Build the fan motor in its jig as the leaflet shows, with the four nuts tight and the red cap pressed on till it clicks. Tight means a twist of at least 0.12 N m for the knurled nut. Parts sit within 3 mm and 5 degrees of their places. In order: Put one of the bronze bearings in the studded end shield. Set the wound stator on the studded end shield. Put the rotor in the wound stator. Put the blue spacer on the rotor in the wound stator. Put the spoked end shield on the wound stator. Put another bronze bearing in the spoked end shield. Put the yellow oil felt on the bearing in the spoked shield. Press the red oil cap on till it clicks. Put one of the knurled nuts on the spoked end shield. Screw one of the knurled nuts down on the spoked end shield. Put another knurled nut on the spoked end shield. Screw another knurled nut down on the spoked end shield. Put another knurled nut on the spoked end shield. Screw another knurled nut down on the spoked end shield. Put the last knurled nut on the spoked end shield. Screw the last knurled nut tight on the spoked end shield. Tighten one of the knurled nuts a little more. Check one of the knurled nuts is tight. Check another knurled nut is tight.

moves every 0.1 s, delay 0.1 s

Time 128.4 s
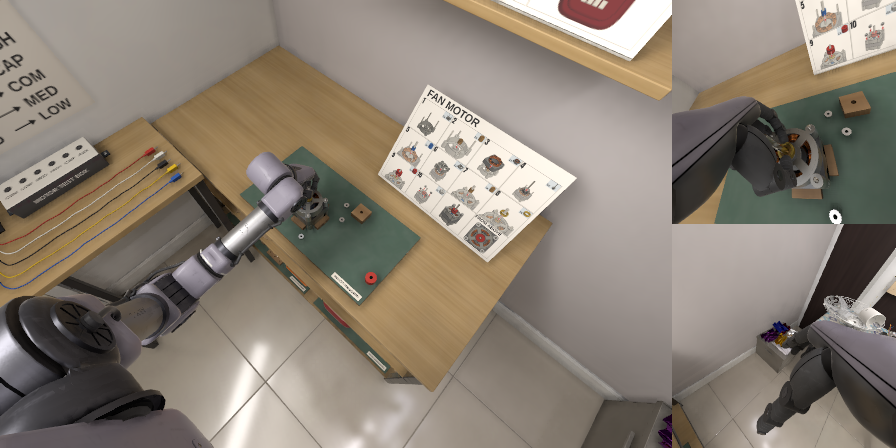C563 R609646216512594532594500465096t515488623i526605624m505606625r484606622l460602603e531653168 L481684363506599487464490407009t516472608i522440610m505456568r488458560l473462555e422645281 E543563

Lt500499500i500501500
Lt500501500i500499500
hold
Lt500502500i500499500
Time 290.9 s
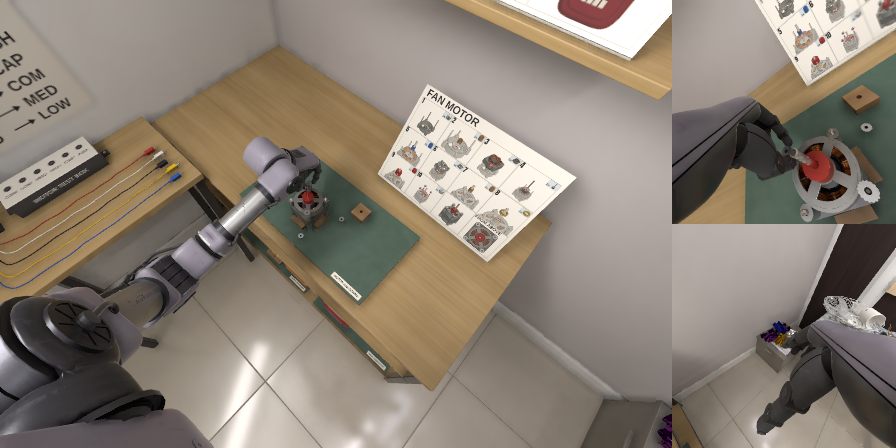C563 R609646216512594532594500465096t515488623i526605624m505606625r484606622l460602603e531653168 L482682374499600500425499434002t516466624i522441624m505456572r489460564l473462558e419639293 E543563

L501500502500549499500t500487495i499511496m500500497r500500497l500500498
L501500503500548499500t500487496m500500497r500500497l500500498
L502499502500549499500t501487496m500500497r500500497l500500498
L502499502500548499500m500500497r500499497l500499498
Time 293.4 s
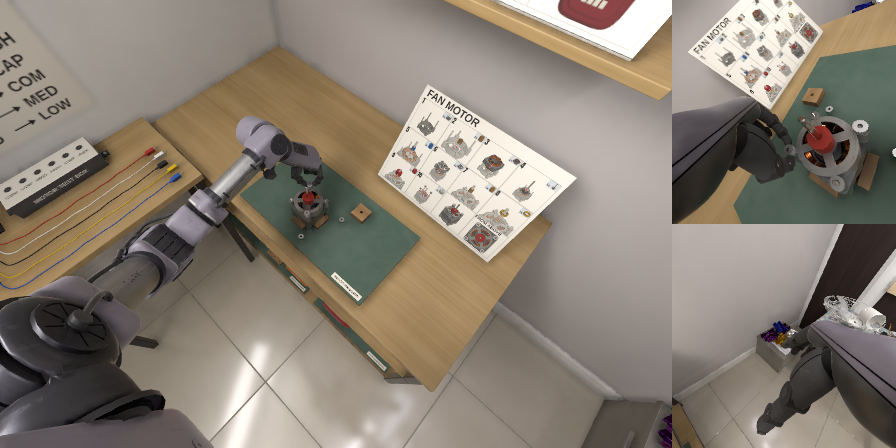C563 R609646216511594532594500465096t515488623i526605624m505606625r484606622l460602603e532653168 L481682375499600499408498460005t514467623i522438624m505455562r488457556l472460551e419637296 E543563

L500500500501451499500i500502500
L500500499501453499500t501503502i501496501m500502512r500503510l501502509
L500499499501471500500t502497500i500503499m500502511l501502508
Lt503481494i499518493m500501507r500501506l500501505
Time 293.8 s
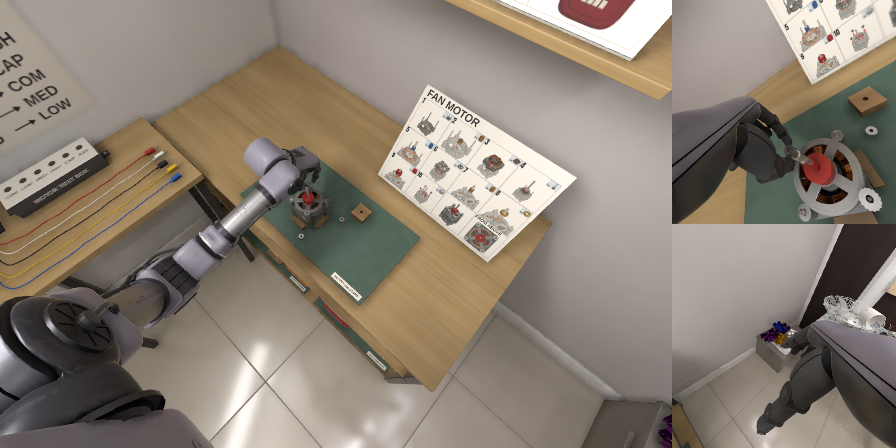C563 R609646215512594532594500465096t515488623i526605624m505606625r484606622l460602603e531653168 L481682374501600499453500412006t515468624i522437625m505457569r489460561l473462555e425644286 E543563

Lt504466484i497532484m500499498r500499498l500499498
L500500501500505500500t504464481i497532481m500500497r500500497
L500500501500522500500t506465481i497532481m500500497r500500497
L499500502501539501500m500500497r500500497l500500498
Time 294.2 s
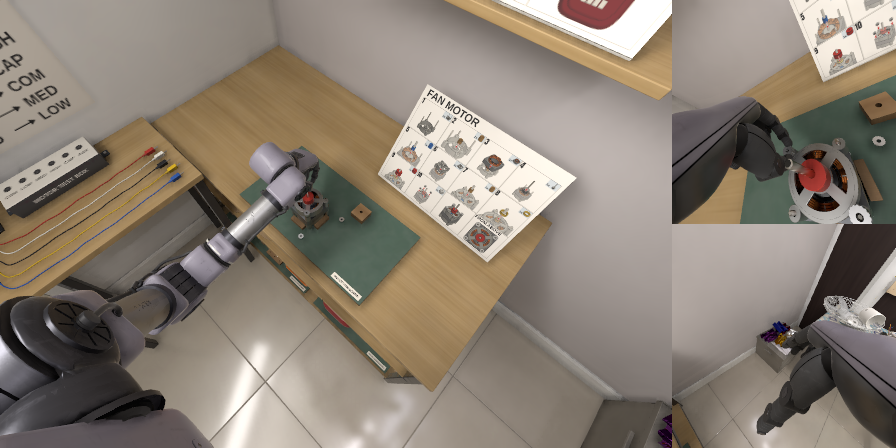C563 R609646215512594532594500465096t515488623i526605624m505606625r484606622l460602603e531653168 L482682374500600499454500411000t511464623i521442623m505456570r489459562l473461556e425644286 E543563

L499499503501546500500t513468483i498529483m500500497
L499499503500548500500t513470485i498527485m500500497r500499497l500499498
L500499503500548500500t513473488i498524488m500500497r500499497l500499498
L500499502500549500500t511476490i498522490m500500497l500499498
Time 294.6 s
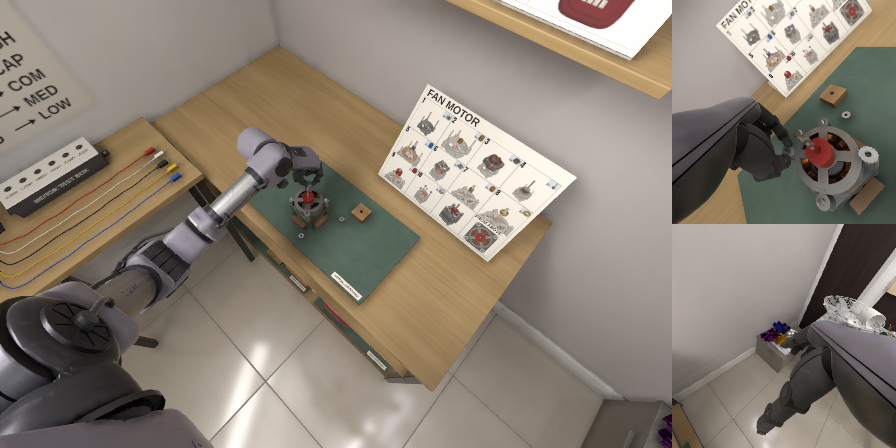C563 R609646215512594532594500465096t515488623i526605624m505606625r484606622l460602603e531653168 L482682374499600500407499464000t510463622i521442623m505457566r488459558l473461554e420634300 E543563

L501499501499549500500t510478491i499520491m500499498r500499498l500499498
L501500501499549500500t507481493i498518492m500499498l500499498
L501501500499548500500t506483494i499516493r500499499
L501500499500545500500t504484494m500499499
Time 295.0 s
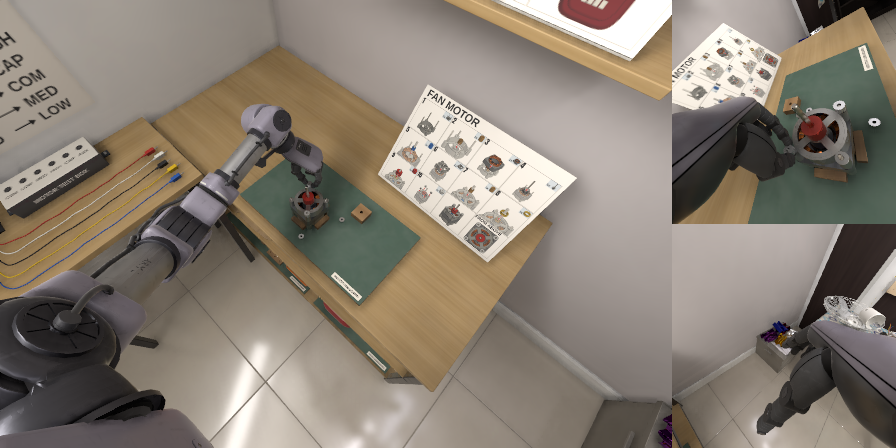C563 R609646216512594532594500465096t515488623i526605624m505606625r484606622l460602603e531653168 L482682375499600501404499527001t516464623i522441624m505456564r488458556l472460551e431628310 E543563

L501500498499529500500t503483494
Lt502481493i498519492
L500500499500502501500t502478491i498520491
Lt503477490i498521490
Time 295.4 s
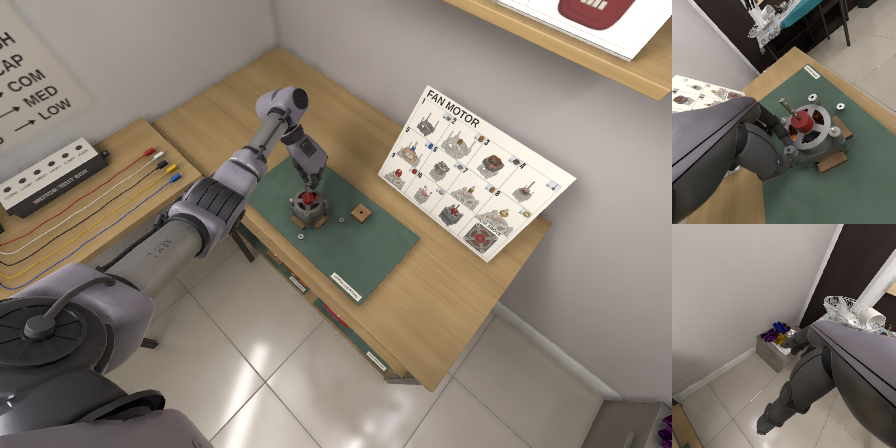C563 R609646216512594532594500465096t515488623i526605624m505606625r484606622l460602603e531653168 L482682375500600500424500565002t516465623i522441624m505455563r488457555l472460551e447620317 E543563

Lt505476490i498522490
Lt504482493i498517493
L501500499500501500500t502494498i500506498
Lt500501500i500499500
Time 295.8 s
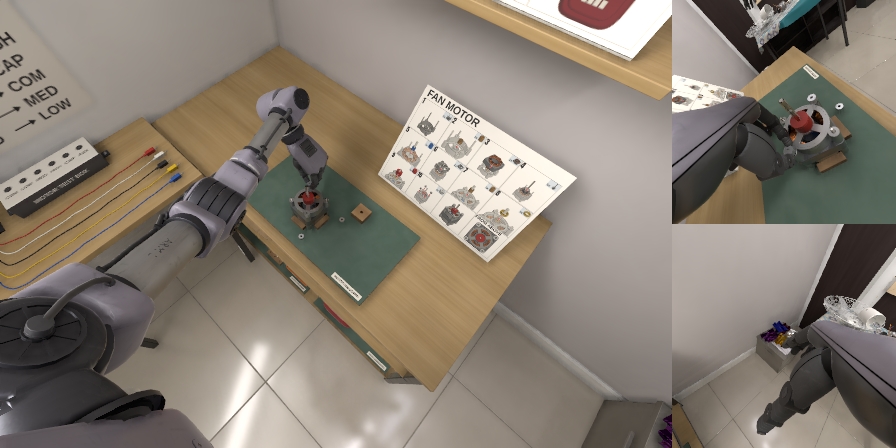C563 R609646216512594532594500465096t515488623i526605624m505606625r484606622l460602603e531653168 L482682375500600500424500565002t514465623i521441624m505455563r488457555l472460551e447620317 E543563

hold
L500501500500496500500t501500500i500499500
L499501501500479500500i500499500
L498501501500461500500t500500499i500498500
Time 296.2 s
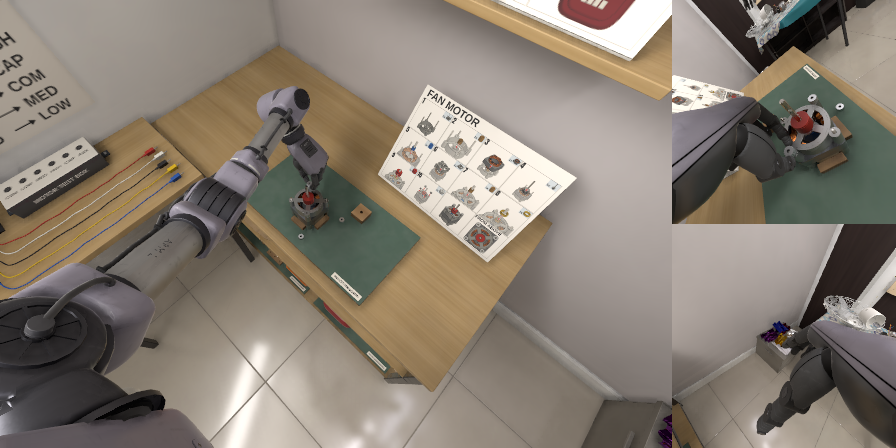C563 R609646216512594532594500465096t515488623i526605624m505606625r484606622l460602603e531653168 L483682375500600500420500561005t515468624i522440624m505455563r488457555l472460551e442623315 E543563

L497500499500453500500
L499500499500452499500
L500500500500451498500
L499500500501451498500t500502501m500501502r500501502l500501501
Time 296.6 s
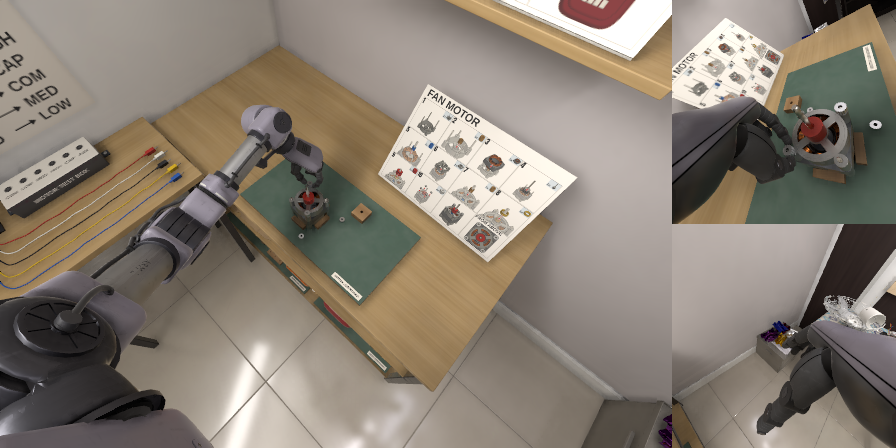C563 R609646216511594532594500465096t515488623i526605624m505606625r484606622l460602603e532653168 L482682375498600500400498505006t514467623i522438624m505455563r488457555l472460551e426631306 E543563

L499499500501451499500i500501500
L500499500501452499500m500501503r500501503l500501502
L500500500501450500500t500501500l500501502
L499500499501454500500t501500501i500498501m500501510r500502509l501502508
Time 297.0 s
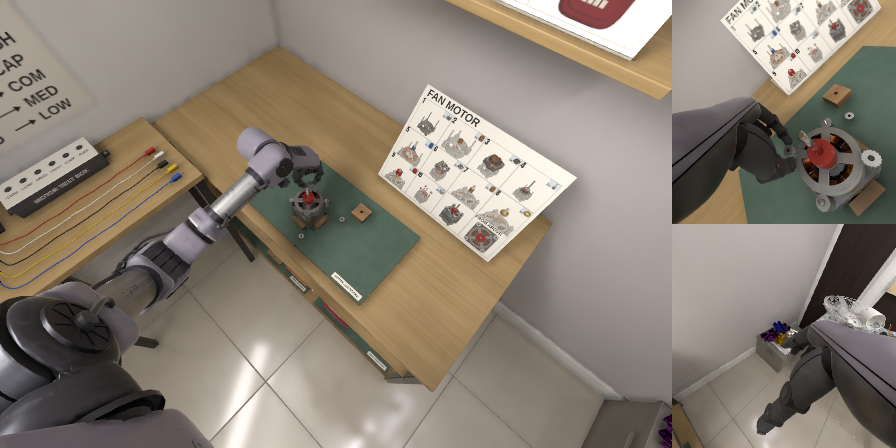C563 R609646216512594532594500465096t515488623i526605624m505606625r484606622l460602603e531653168 L481682375500600499429499430007t514469624i522439624m505456565r488459558l472461552e421641289 E543563

L500499500501472500500t501497501i500501501
Li500502501
L499500502501500501500t501496499i500503499m500499501r500500501l500500501
L499500500500505501500t501485495i499513495m500499498r500499498l500500498
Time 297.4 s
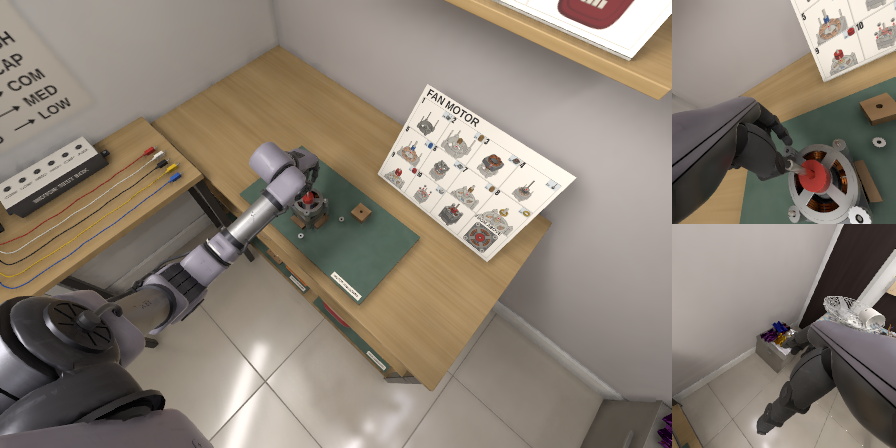C563 R609646216512594532594500465096t515488623i526605624m505606625r484606622l460602603e531653168 L481682375500600500456500410005t515468625i522439626m505457574r489460566l473463560e425644286 E543563

L500500500500521500500t501487496i499511496m500500497r500500497
L500500501500538500500t501484495i499515494m500500497r500500497l500500497
L500499502500547500500t503479492i498520491m500500497r500500497
L500499502500549500500t502481492m500500497r500500497l500500498
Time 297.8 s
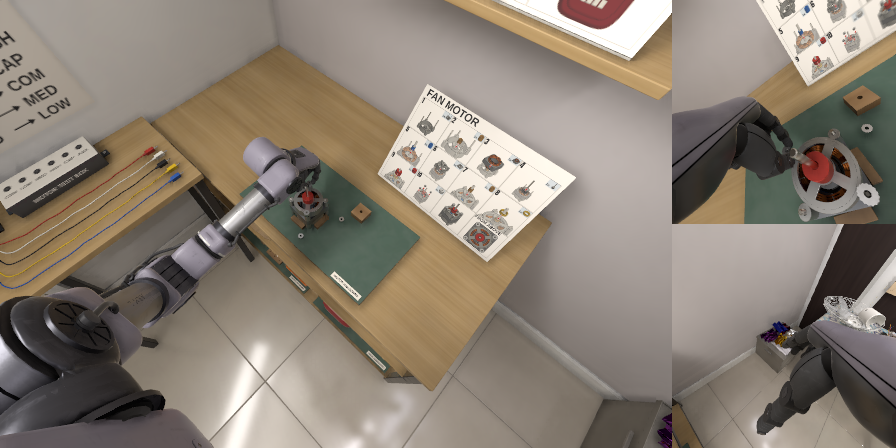C563 R609646216512594532594500465096t515488623i526605624m505606625r484606622l460602603e531653168 L482682374499600499425499434000t515462623i521444624m505456571r489460563l473463557e419638293 E543563

L500499502500548499500t502483494i499515494m500500497r500500497l500500498
L501498503500547499500t503486495i499512495m500500497r500500497l500500498
L501498503500548499500t503487496i499511496m500500497r500499497l500499498
L502499503500549500500t503491497i500507497m500500497r500499497l500499498
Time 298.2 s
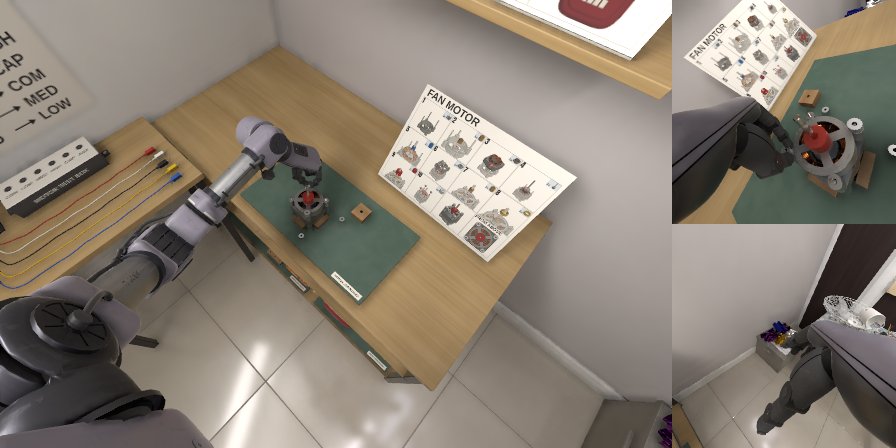C563 R609646215512594532594500465096t515488623i526605624m505606625r484606622l460602603e531653168 L482682374499600500400499500000t514462623i521444624m505456567r489460559l473463554e426631306 E543563

L502499503500549500500t502494498i500505498m500500497l500499498
L502499502500546500500t501497499i500503499r500499499l500499498
L502499500500528500500m500499499r500498500
L502499499t500497499i500505499m500499501r500499501l500499500
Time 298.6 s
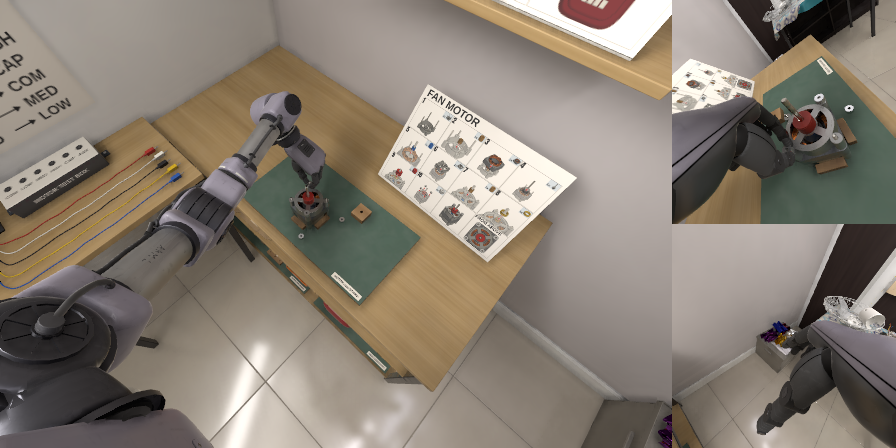C563 R609646216512594532594500465096t515488623i526605624m505606625r484606622l460602603e531653168 L482682375501600501422500562000t516463623i521443624m505456564r488459557l473461552e446621317 E543563

L500499499499502501500t500495499
Li500504499
Lt501496499i500503499l500500501
Lt501497499i500502499m500500501r500500501
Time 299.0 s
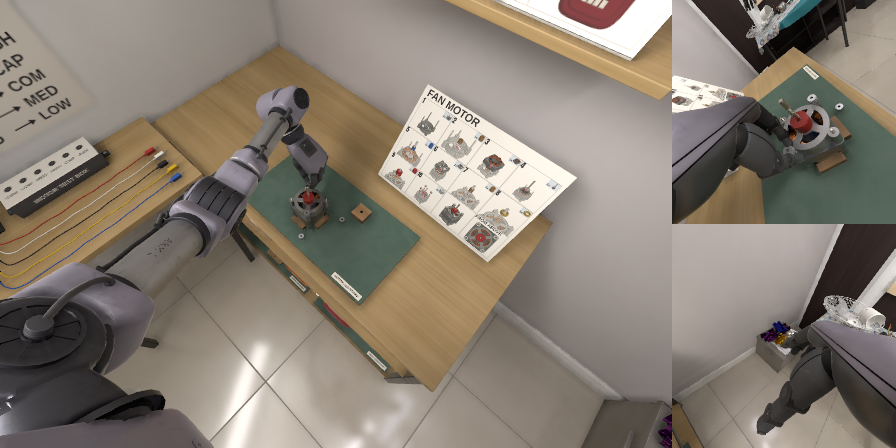C563 R609646216512594532594500465096t515488623i526605624m505606625r484606622l460602603e531653168 L482682375500600500424500565001t515465624i521442625m505455565r488458558l472460552e447620317 E543563

Lt500499500i500501500m500501500r500500501
L501500500500501500500t500499500i500501500m500500499r500500499l500500499
Lt500499500i500501500m500500499r500500499
L500501500500496500500t500499499i500500499
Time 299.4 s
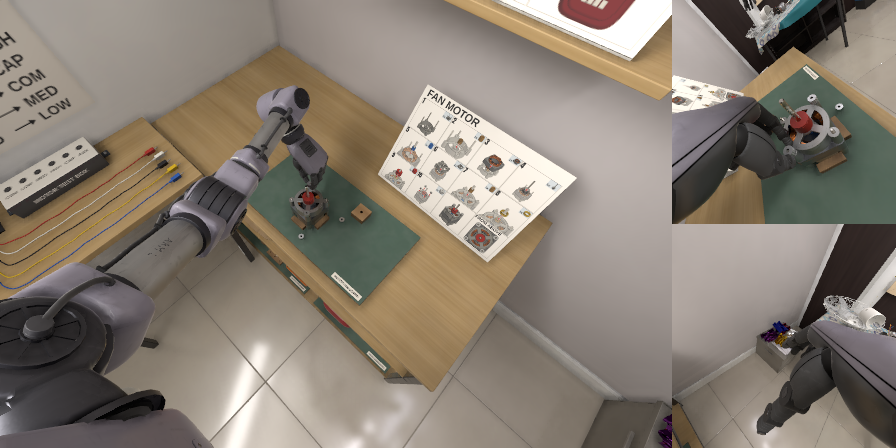C563 R609646216512594532594500465096t515488623i526605624m505606625r484606622l460602603e531653168 L482682375500600500425500566004t514467625i522440626m505456565r488458558l472461553e448620317 E543563

L499501501501478500500t500500499
L499501501500461500500t500502499i500497499
L497500499500454500500t500504500i500497500
L498500500500452499500m500500501r500500501l500500501
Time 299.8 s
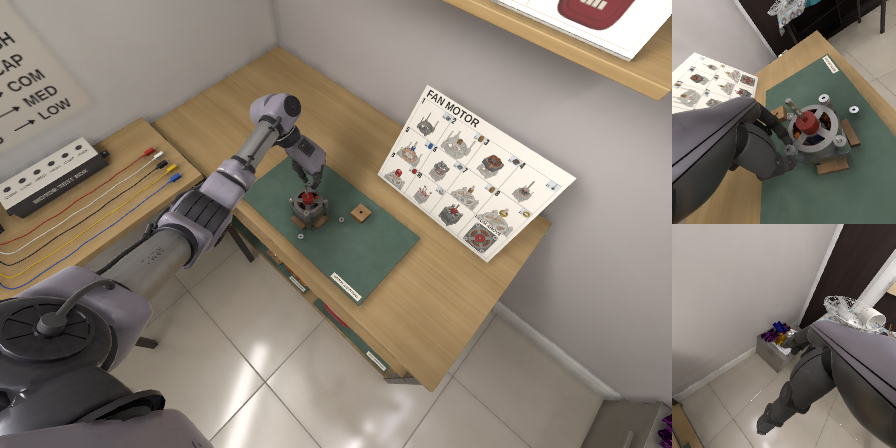C563 R609646216511594532594500465096t515488623i526605624m505606625r484606622l460602603e531653168 L482682375499600500408499539005t514467624i522439625m505455564r488458557l472461552e436626312 E543563

L500500500500451498500m500500502
L500500499501452499500m500501505r500501504l500501504
L499500499501451499500t501501500m500500506r500501505l500502505
L499500499501452499500m500500506r500501505l500501505
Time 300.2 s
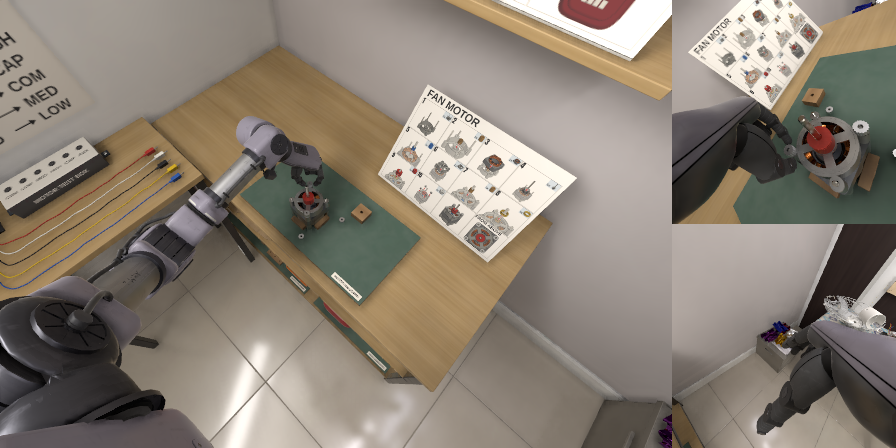C563 R609646216511594532594500465096t515488623i526605624m505606625r484606622l460602603e532653168 L482682375499600499405499468010t514471624i522436625m505456567r488458559l473461553e420635299 E543563

L499500500501451500500m500500504r500501504
L500500500501454500500t500499500i500501500m500501503r500501503l500500502
L500499500501472500500t500496500i500504500
L500499500m500500501
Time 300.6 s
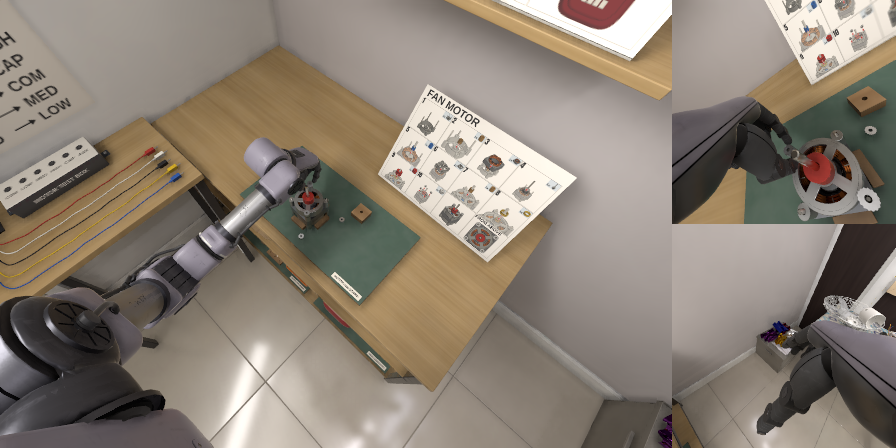C563 R609646215512594532594500465096t515488623i526605624m505606625r484606622l460602603e531653168 L481682374501600499453500412009t515471624i522437625m505457574r489460565l473462559e425644286 E543563

Lt500499500i500501500
L500500501500505500500t500491498i499509497m500500499r500500499l500500499
L500501500500522500500t502480493i499520492m500500497r500500497l500500497
L500500501500538501500t503475490i498524489
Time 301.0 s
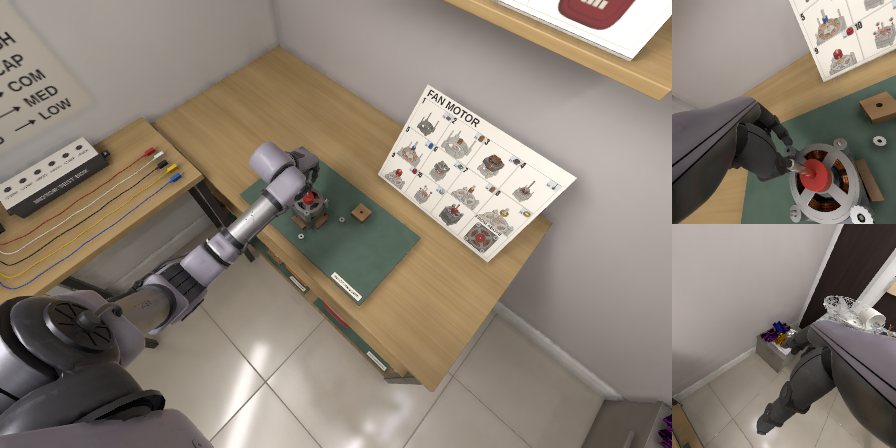C563 R609646216512594532594500465096t515488623i526605624m505606625r484606622l460602603e531653168 L482682374500600500453500412004t515467624i522440625m505457574r489460566l473462559e425644286 E543563

L499500502500546500500t504475489i498524488m500500497r500500497
L500499502500548500500t504475489i498524488m500500497r500500497l500500498
L500499502500548500500t504478491i498520490m500500497l500500498
L500499503500548499500t504480493i498518492m500500497r500500497l500500498
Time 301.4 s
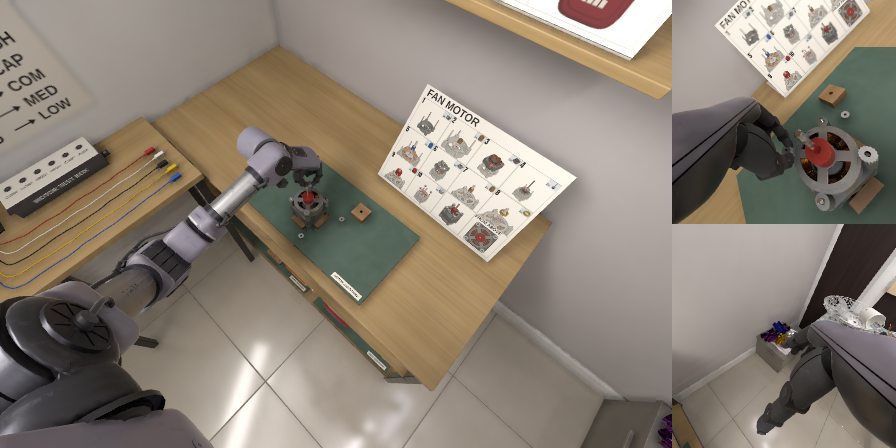C563 R609646215512594532594500465096t515488623i526605624m505606625r484606622l460602603e531653168 L482683374499600500406499465000t513463623i521444624m505457569r489460561l473462555e420634300 E543563

L500499503500548499500t505483494i499516493m500500497l500499498
L500499503500549500500t505487495i499511495m500500497r500499497l500499498
L502498503500549500500t503491497i500508497m500500497l500499498
L503498503500545500500t501495499i500504499m500500497r500499498l500499498
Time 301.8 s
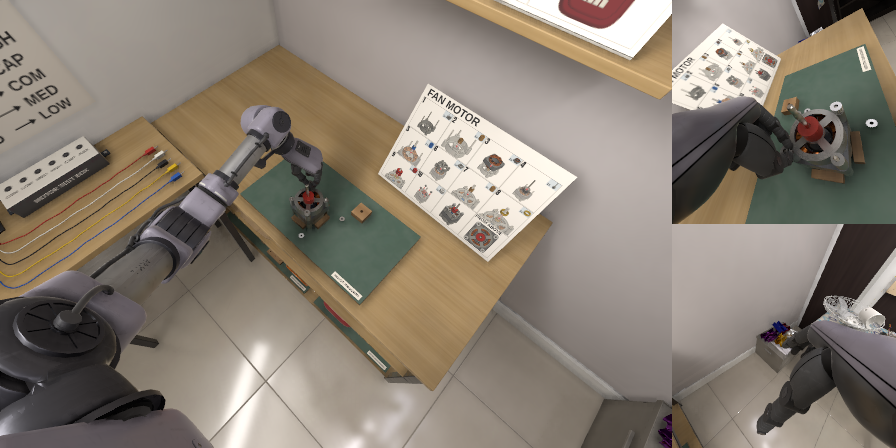C563 R609646215512594532594500465096t515488623i526605624m505606625r484606622l460602603e531653169 L482683374499600500406500535000t516460622i521447623m505456566r488459558l473461553e437626313 E543563

L504498502500529500500t500497500m500499498r500499499
L504498502500510500500t499499500i500502500r500499499l500499499
Lt498500500i500501500r500499500
Lt498501500i500499500m500500502r500500501l500500501
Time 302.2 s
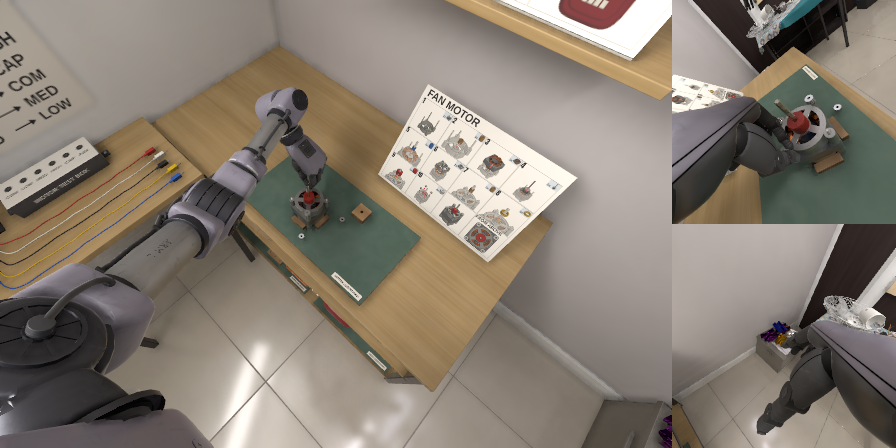C563 R609646215512594532594500465096t515488623i526605624m505606625r484606622l460602603e532653168 L482682374500600499424500565000t517461623i521446624m505456563r488458556l472460551e447620317 E543563

L504499502t498501500m500500503r500500503l500501503
Lt498501500i500499500m500501504r500501504
Lt499501500m500501504r500501504l500501503
Lm500500504r500501503l500501503
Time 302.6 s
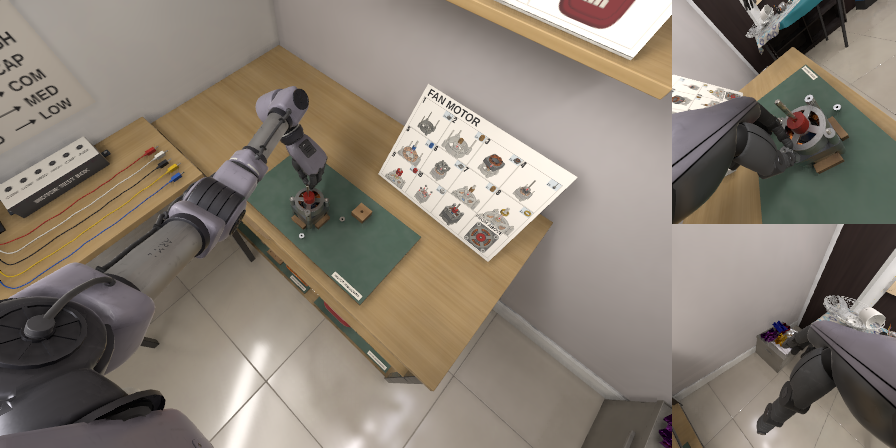C563 R609646215512594532594500465096t515488623i526605624m505606625r484606622l460602603e532653168 L482682374500600500424500565000t516464624i521443625m505456567r488459560l473461554e447620317 E543563

Lt499500500i500501500m500500503r500501502
Lt499498500i500503500
Lt499496499
Lt500497499i500503499m500500499r500500499
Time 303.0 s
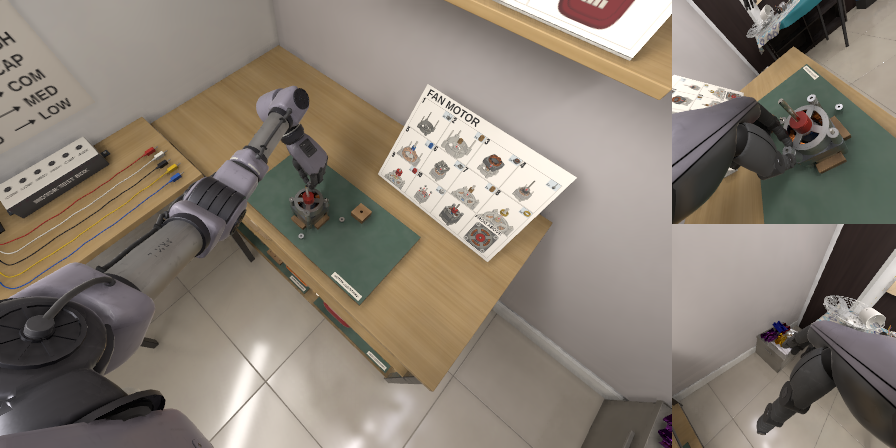C563 R609646216512594532594500465096t515488623i526605624m505606625r484606622l460602603e531653168 L482682374500600500424500565001t516465624i521442626m505457570r489460562l473462556e447620317 E543563

hold
Lt500498500r500499500
Lt500499500i500501500m500500501r500500501
L500498499r500500502l500500501
